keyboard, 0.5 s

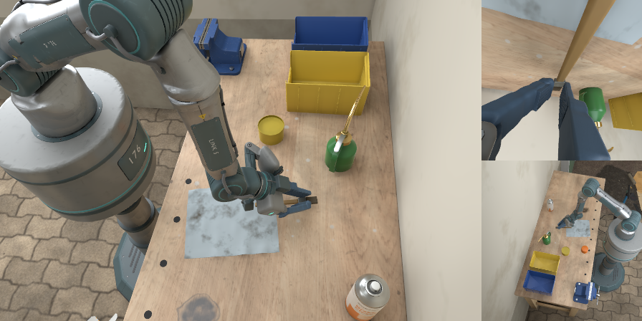R 75 773 423, 69 70 18, -6 -19 98, 16. Camera 824, -9 81 57, 99 11 0

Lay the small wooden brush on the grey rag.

> a114 f1 s27 e16 x6
